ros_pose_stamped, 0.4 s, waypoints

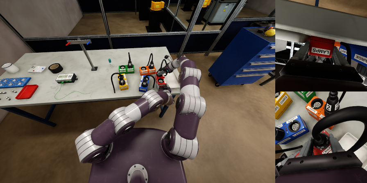R 663 -231 94, 33 53 -78, 85 -53 -1, 54. L 548 -240 36, 94 -1 -34, 0 100 -2, 75. Camera 16 -4 694, 58 -1 -82, -2 -100 0
right_pose: {position: {x: 0.6630, y: -0.2310, z: 0.0937}, orientation: {x: -0.827, y: -0.454, z: -0.288, w: 0.163}}
right_gripper: {position: 0.0537}
left_pose: {position: {x: 0.5480, y: -0.2400, z: 0.0362}, orientation: {x: -0.004, y: 0.818, z: -0.010, w: 0.575}}
left_gripper: {position: 0.0751}

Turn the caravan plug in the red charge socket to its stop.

right_pose: {position: {x: 0.6630, y: -0.2310, z: 0.0913}, orientation: {x: -0.875, y: -0.352, z: -0.307, w: 0.128}}
right_gripper: {position: 0.0438}
left_pose: {position: {x: 0.5487, y: -0.2399, z: 0.0358}, orientation: {x: -0.005, y: 0.819, z: -0.010, w: 0.574}}
left_gripper: {position: 0.0653}
